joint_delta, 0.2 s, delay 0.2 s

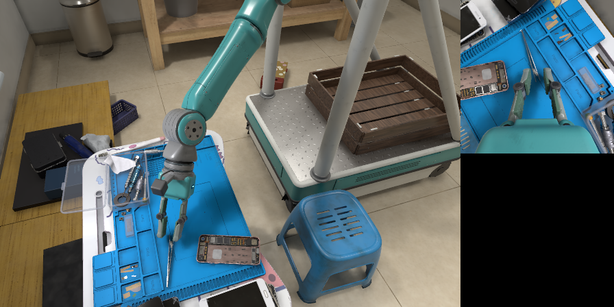R joints -37 34 31 28 -29 -42, 871 504 33, 33 55 -77, 86 -52 0, 24. Camera 859 895 673, -21 -66 -72, -95 30 1

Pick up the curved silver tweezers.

R499522441533532463500
